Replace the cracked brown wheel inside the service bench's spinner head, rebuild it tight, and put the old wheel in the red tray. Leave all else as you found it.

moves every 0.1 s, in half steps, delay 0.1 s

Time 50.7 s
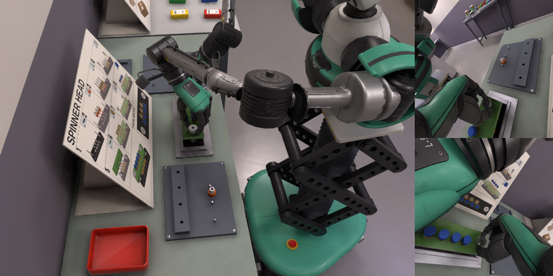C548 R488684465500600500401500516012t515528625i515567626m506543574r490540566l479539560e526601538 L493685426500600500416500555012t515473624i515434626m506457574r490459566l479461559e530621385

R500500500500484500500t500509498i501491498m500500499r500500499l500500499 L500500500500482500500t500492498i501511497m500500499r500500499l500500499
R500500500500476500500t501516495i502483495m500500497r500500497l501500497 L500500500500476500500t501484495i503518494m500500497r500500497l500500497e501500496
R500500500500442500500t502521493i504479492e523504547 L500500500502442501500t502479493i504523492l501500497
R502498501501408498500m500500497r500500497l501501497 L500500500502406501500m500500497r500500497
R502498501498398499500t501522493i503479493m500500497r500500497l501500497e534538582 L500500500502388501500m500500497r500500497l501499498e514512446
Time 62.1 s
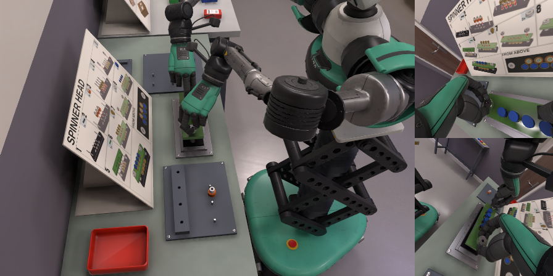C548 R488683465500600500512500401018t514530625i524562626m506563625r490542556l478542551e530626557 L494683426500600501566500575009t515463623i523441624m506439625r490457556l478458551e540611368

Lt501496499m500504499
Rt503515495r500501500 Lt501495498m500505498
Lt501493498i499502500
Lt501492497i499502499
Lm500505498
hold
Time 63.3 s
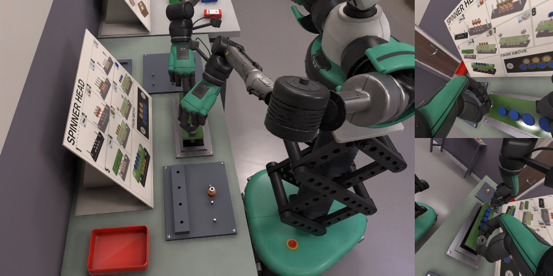C548 R488683465500600500507500400018t515530624i524562626m506563625r490543556l478542551e530626557 L494682426500600500570500572007t516462622i523440624m506440624r490459558l478459552e540610367

R500500500502570501500 L502500501500578500500t500506501r500500502
R502498499500582500500 L502498499500592500500r500500502e554506430
R502496499499584502500 L503498497499594502500r500500502
R500498500500582500500e504486501 L501498498499594502500r500500502e561514435
R500498500500584500500e491514494 L500500500498594499500r500500502
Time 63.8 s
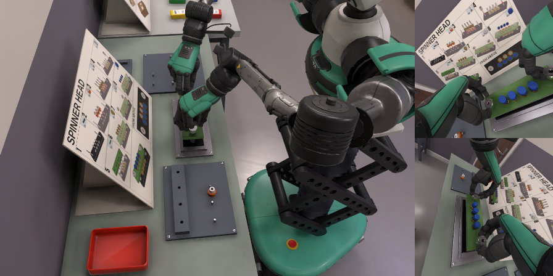C548 R488683465500600500451500413018t515530624i524562625m506563625r490543556l478542551e535619562 L494682426501600500599499515025t515473625i524433625m506433626r490459564l479460559e551611353

R500500500500586500500 L500500500498596499500
R500500500499584502500 L500500500500592500500
R500498500500578500500 L499500498500586500500
R500498500500576500500 L498500499502574501500
R500500500502586499500e456490430 L498504499502546499500
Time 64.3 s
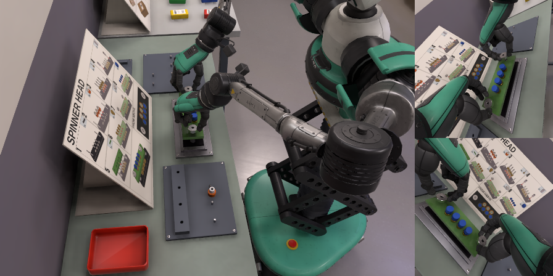C548 R488683465500600500405500469018t515530624i524562625m506563625r490543556l478542551e530621556 L494682426500600499578499437025t515473625i524433625m506433626r490459566l479460559e561615344

R500500500502586499500 L500510500
R500498500502556501500 L500514500
L502516501
hold
hold
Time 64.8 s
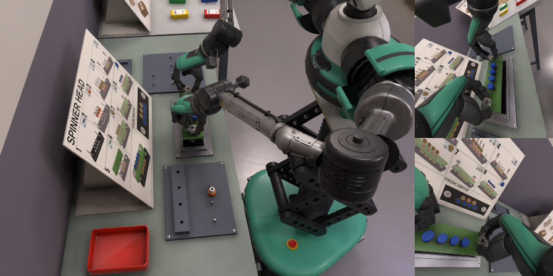C548 R488682465500600500403500523018t515530624i524562625m506563625r490543556l478542551e523620544 L494685426501600500564500423025t515473625i524433625m506433626r490459566l479460559e560618343

hold
Lt500499500m500501500
Lt500494500i500505500m500506500
R501502502500498500500 L500500500499498502500
Lt500497500i500505500m500501500
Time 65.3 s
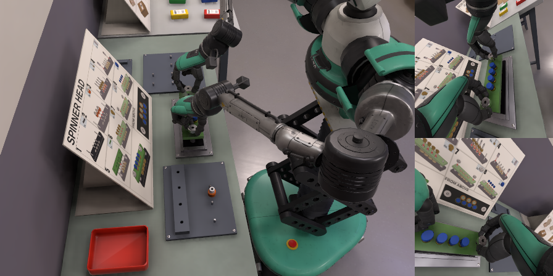C548 R488682465500600500403500523018t515530624i524562625m506563625r490543556l478542551e522620543 L494685426501600500564500423022t515472625i524434625m506435626r490459566l479460559e560619343

R502500501500498500500 L500500500500498500500t500495498i499501499m500503498
R500500500500498500500 L500500500500496500500t501490497i499503499m499506497r500500498l500500499
R500500500500496500500 Lt501485495i499506498m499508497r500500497l500500497
L500496500500496500500t501484495
R500500500500496500500 L500494500500496500500t501485496i499506498m500508497r500500497
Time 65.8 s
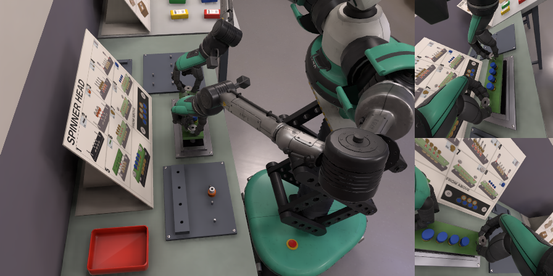C548 R488683465500600500402500521018t515530624i524562625m506563625r490543556l478542551e523620544 L494685426500600500566500425019t515470624i524436625m506436626r490459565l479460559e560618343

R500500500500492500500 L498494499500494500500r500500497l501499498e500490500
R500500500500490500500 L500492500500490500500t501486496l501499498e501488502
R502500501500488500500e506494510 L500492500500486500500r500500497l501499498e500490500
R502500501500480500500 L500494500500478500500l500500498
R500498500500458500500 L500496500500456500500r500499497l500500498
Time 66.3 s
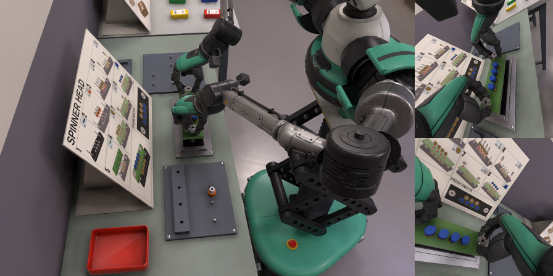C548 R488683465500600500401500515018t515530624i524562625m506563625r490543556l478542551e524619546 L494685426500600500570500429019t515469624i524436625m506436626r490459561l479460555e560617343

R499498502500438500500 L502496501502432501500
R501498502500424500500e538506560 L501494502501414502500r500499498l500499498
R502500501500412500500 L501496502501402502500
R500500500498406499500 L499498502502396501500
R499500502498408499500 L499500502502396501500r500499499
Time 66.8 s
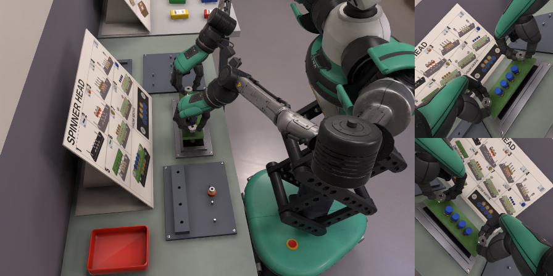C548 R488683465500600501406501466018t515530624i524562625m506563625r490543556l478542551e531621557 L494684426500600500597500476018t515469624i524436625m506436625r490459557l478459552e556614348

R499498502498410499500e514510516 L501500502500400500500e434490576
R499498502498412499500 L501500502501402498500
R500498500498414499500 L500502500501408498500e449496573
R500498500498410499500 L500500500499440498500
R500498500498410499500 L502498501499476498500
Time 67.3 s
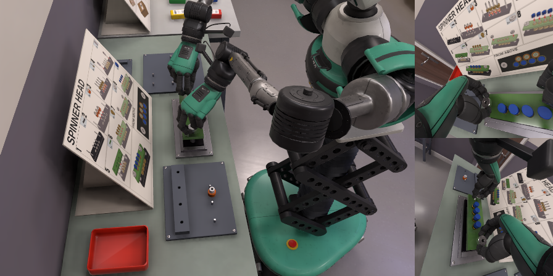C548 R488683465500600501461501408018t515530624i524562625m506563625r490543556l478542551e534625561 L494684426499600501579500562018t515469624i524437625m506437625r490458556l478458551e541613365

R500498500498438499500 L502498501499494498500
R501498498499474498500 L501496498
hold
R502500501500500500500
hold
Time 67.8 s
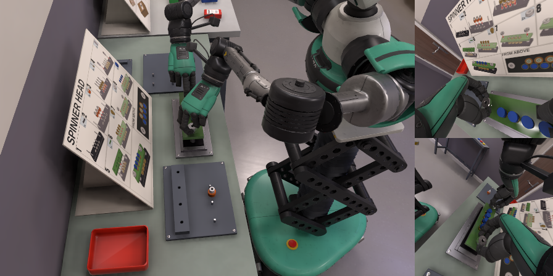C548 R488683465500600500512500401018t515530624i524562625m506563625r490543556l478542551e530629557 L494683426500600500566500575018t515470624i524437625m506437625r490458556l478458551e539612368

R500498500500500500500
R500498500
hold
hold
R501484502 L502484499500502500500
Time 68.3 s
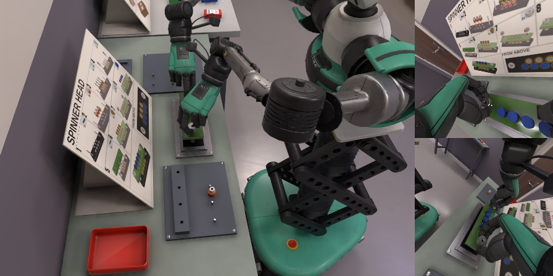C548 R488683465500600500512500401018t515530624i524562625m506563625r490543556l478542551e530629557 L494683426500600500566500575018t515470624i524437625m506437625r490458556l478458551e539612368

R502472509500508500500 L503472495500510500500
R507474537500532500500 L513474474500538500500
R513486568500558500500e566482569 L523486454498570499500
R515494591500576500500 L529494439498590499500
R517500598500582500500 L532496436498596499500e627530381
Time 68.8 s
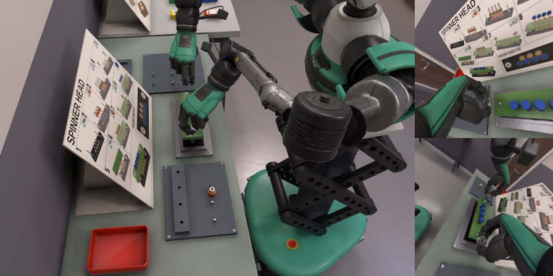C548 R489679475500600500483500402018t515530624i524562625m506563625r490543556l478542551e537626565 L496679419501600500588500548018t515469624i524437625m506437625r490458556l478458551e547611357

R516516587500576500500 L532498436500596500500e642542395
R514536572500564500500 L529500439500594500500e640546419
R507554550501542498500 L525514445500586500500e618554445
R503564528502522499500 L522532448500580500500e594550465
R501566511502510499500 L518554457500562500500
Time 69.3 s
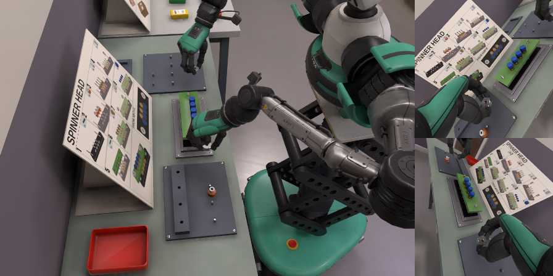C548 R493687494500600499434500425018t515530624i524562625m506563625r490543556l478542551e558629580 L504680404500600500595500468018t515469624i524437625m506437625r490458556l478458551e580621333

R499554502 L509568473500538500500
R499540502 L505570489500518500500
R499526502 L501558496
R502514501 L501538498
L502526501
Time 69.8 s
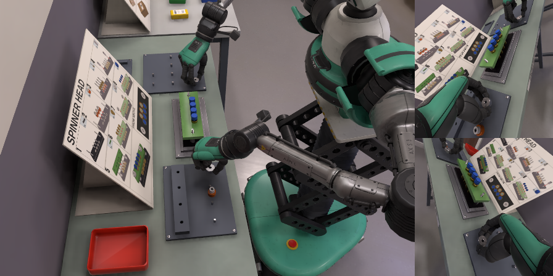C548 R493698495500600500432500427018t515530624i524562625m506563625r490543556l478542551e558632579 L506696399500600500584500445018t515469624i524437625m506437625r490458556l478458551e588629331

L502514501
hold
R500502500
hold
Rt502513497 Lt502486496m500506498r500499500
Rt501506499i499496499m500496499 Lt501493498i499503499m500503499
R500500500t500500499i500501500m500501500 Lt500501500i500499500m500501500r500501500
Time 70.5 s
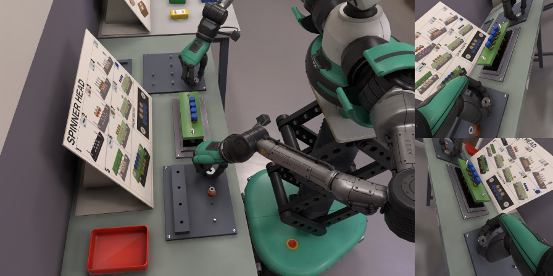C548 R493698495500600500432500427018t515530624i524562625m506563625r490543556l478542551e558632579 L506698400500600500584501445018t515469624i524436625m506437625r490457556l478458551e587629331

R500498500t500499500 L498498499m500499500r500501500
Rt500499500i500502500m500502500 Lt500501500i500498500m500498500
R500488500t500498500i500502500m500502500 L500490500t500502500i500498500m500497500
R500474500t500497500i500503500m500503500 L502480501t500503500i500497500m500496500
R500454500t500492500i500509500m500508500r500500503l500499501 L502466501t500506500i500494500m500494500r500502502l501502502
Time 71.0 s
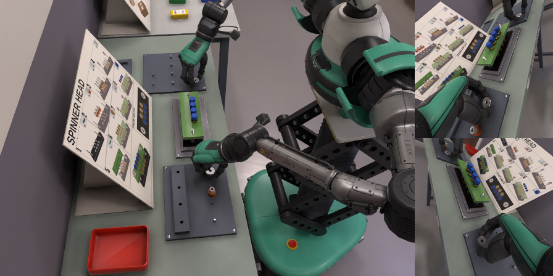C548 R493697495500600500432501427024t514527624i524565625m506566625r490543556l478542551e558632579 L506697399500600500584500445024t515472624i524434625m506434626r490458556l478458551e587629331

R501438498t501488500i500514500m500513500r500498506l501498505 L500458500i500496500r500501506l500502505
R499428487500506500500t501484500i500517500m500517500r500499504l500499504 L500454500r500501506l500502505
R499426473500512500500t500483500i500517500m500517500r500498505l501499506 L500454500
R497440449500520500500t500488500 L498452499r500500502
R495462424500530500500i500506500r500498503l501499504e432466461 L500454500r500500502l501500502
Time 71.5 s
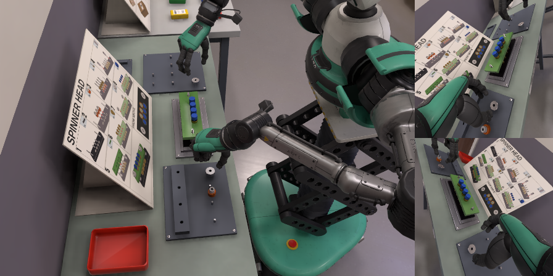C548 R493680491500600500427500431065t515507625i524587625m506587625r490541563l479540557e557629579 L506686400499600500584501445034t514478624i524429625m506428626r490460562l478461556e589628330

R494480405500538500500r500500502l500500502e410464441 L500458500
R496492400500542500500r500500502l500500501e401464422 L500466500r500500502e499488502
R494500397500544500500e403470408 L500478500r500500502l500500502
R495498395499544502500e407472390
R497500396500542500500e417480378
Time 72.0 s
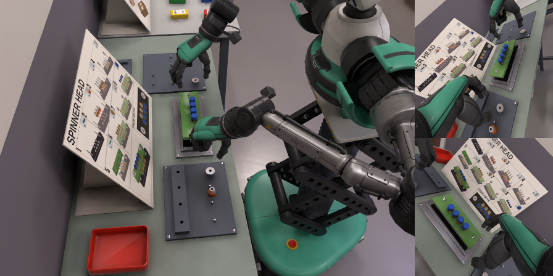C548 R491676466500600501408501461072t515503624i524590625m506590625r490540566l479539559e535620562 L506677400499600500584501445034t514478624i524429625m506428626r490460565l479461559e590626330

R496502398500542500500e431482372 L501502498
R497518418498534501500
R501546451499520502500
R501556482500508500500
R501546496
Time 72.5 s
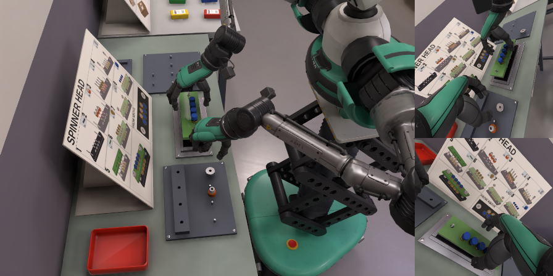C548 R490683446500600501401500488072t515503624i524590625m506590625r490540566l479539559e519618534 L506678399500600500584500445034t514478624i524429625m506428626r490460566l479461560e590625331

R500532500
R500522500
R500512500
hold
hold
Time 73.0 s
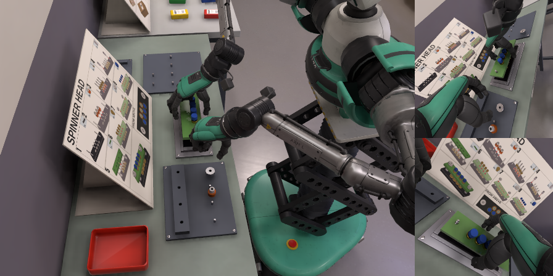C548 R490689446500600500401501488072t515503624i524590625m506590625r490540566l479539559e518623533 L506677399500600500584500445034t514478624i524429625m506428626r490460566l479461560e590625331

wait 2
Rt500503500i500497500m500497500 Lt501496500i500502500m500504500
Rt500505500i500495500m500495500 Lt501495499i499501500m500503499
Lt502484497i499507499m500508498r500500498l500499498
Rt500504500i500495500m500495500 Lt500499500i500501500m500501500r499500500l501500500
Rt500504500i500495500m500495500 Lt501490497i500505499m500506498r500500499l500500499
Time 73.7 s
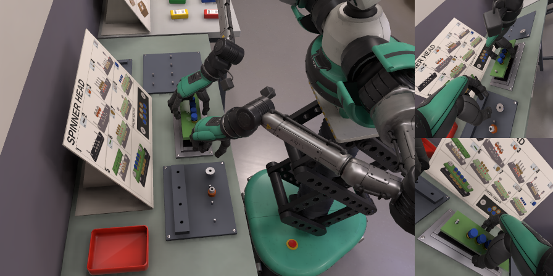C548 R490689446500600500401500488063t515508624i524585625m506586625r490540566l479539559e518623533 L506677399500600500584500445019t516468623i523433625m506434624r490460565l479461559e590625331

Rt500504500i500495500m500495500 Lt499506502i500499501m500499501r500500501l500500501
Rt500504500i500500499m500495500 Lt499505501i500500501
R502500501t500504500i500501500m500501500
Rt500507500i500496500m500496499
Rt501520497i499488499m500489497r500500497l500500498
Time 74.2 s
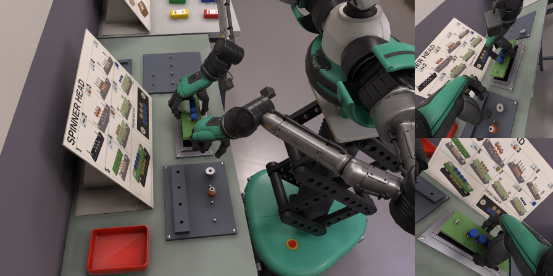C548 R490689446500600500401500488056t515512625i524583625m506583626r490540566l479539559e518623533 L506677399500600500584500445024t515473624i524433626m506434625r490460566l479461559e590625331

Rt502532493i499482498m500482496
Rt503534491i498481497m500481495r500500497l501500497
R500496500t503536491i498480497m500480495r500500497
R500486500l501501498
R500474500r500500497l501501498e503484505
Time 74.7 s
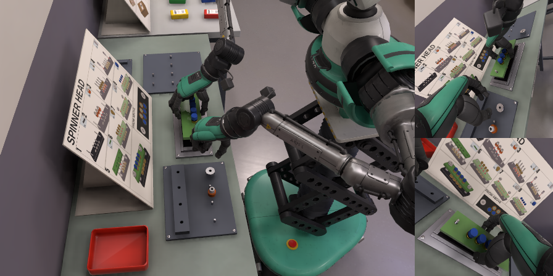C548 R490689446501600500401501488052t515514625i524581625m506581625r490540562l479539556e518623533 L506678399500600500584500445025t515473624i524433626m506434625r490460566l479461560e590625331

R500462500t503536490l500500498e505474505
R500454500r500501497l500500498
R502442501
R501436502r500501498l500501498
R498432506
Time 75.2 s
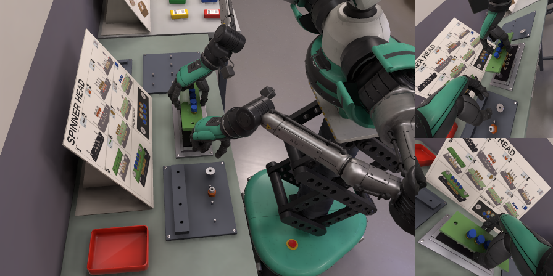C548 R490678446500600500401500488052t515513625i524580625m506580625r490541558l479540553e519618534 L506677399500600500584500445025t515473624i524433626m506434625r490460566l479461560e590625331

R497438520
R496460555m499481495r499501499l500501499e525484554
R493482589e538496583 L499500504500498500500
R492496608e549512596 L495498517500492500500
R492500608t502536490i499481497r500501499e558520594 L490500537500482500500
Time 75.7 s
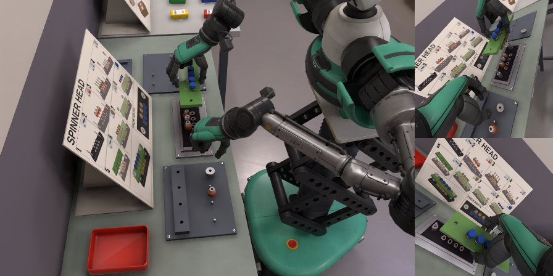C548 R489668459500600500401500488052t516513625i523580625m506580625r490542557l478542551e525614545 L506678400500600500584500446025t515473624i524433626m506434625r490460566l479461560e590625331

R490500607500500500500e563520591 L479500565500468500500
R491500605 L470502587500456500500
R492500608 L467502601502450501500
R490496607 L464500604501446502500
R491498603 L466502603501446502500
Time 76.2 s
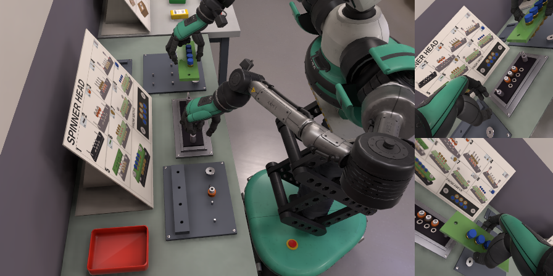C548 R487669485500600500401500488052t516513624i524580625m506580625r490542556l478542551e542620568 L500678417501600500596499473025t515473624i524433626m506434625r490460566l479461560e569616339

R493498595e574520547 L470502596502450501500e391468605
R495498571 L479502571502464501500
R496496545 L486500544501478502500
R499498518 L493500517502488501500
L499498502500496500500
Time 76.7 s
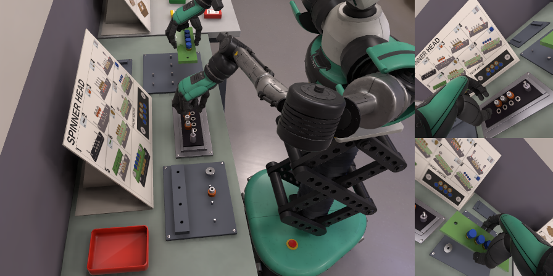C548 R485670507500600500401500488052t515513624i524580625m506580625r490542556l478542551e558626579 L492679438500600500599500511025t515473624i524433626m506434625r490460566l479461560e545610361

hold
hold
R502496501 L500500500
hold
hold
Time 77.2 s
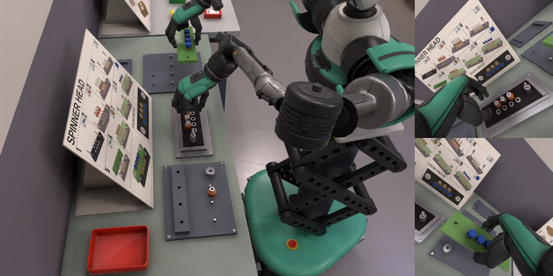C548 R485669507500600500401500488052t515513624i524580625m506580625r490542556l478542551e559626580 L492679438500600500599500512025t515473624i524433626m506434625r490460566l479461560e544610362

L502500501
L498508506
L494520515
L489534526
L487542534
L490544528e478514529
